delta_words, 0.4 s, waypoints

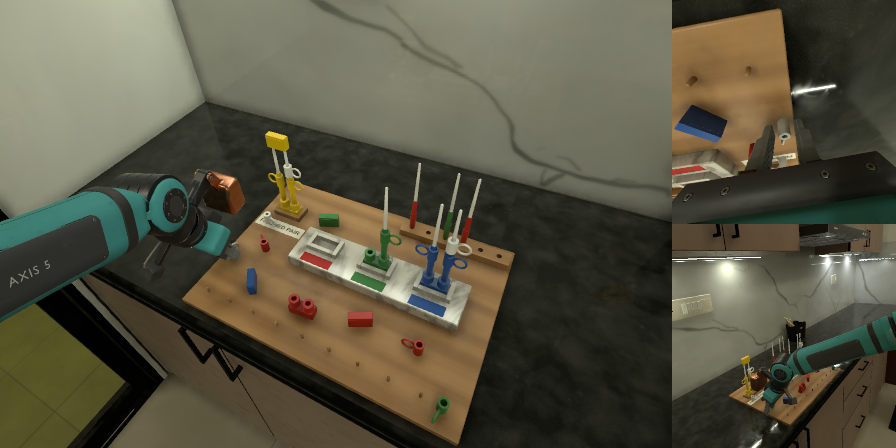R -244 555 470, 17 91 37, -91 0 41, 27. Camera 587, -4 72 69, 100 6 0

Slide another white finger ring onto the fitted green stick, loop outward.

R right 0 close 27
